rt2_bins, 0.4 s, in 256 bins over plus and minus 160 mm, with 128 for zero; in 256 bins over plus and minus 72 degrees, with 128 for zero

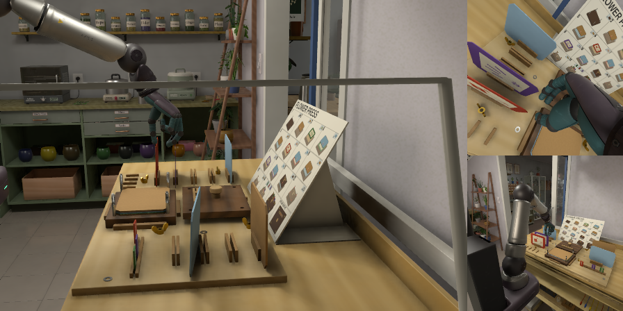R 559 167 163, -20 -2 -98, 98 2 -20, 24, tips 15 27 125, 24 67 126, 6 66 125, -10 40 66, -22 39 59. Base. Camera 615 -1172 427, 10 97 -23, 99 -11 -1

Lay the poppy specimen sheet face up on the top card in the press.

0 117 182 125 129 114 127 191 128 128 128 128 128 128 128 128 128 128 128 128 128 128 128 128 128 128
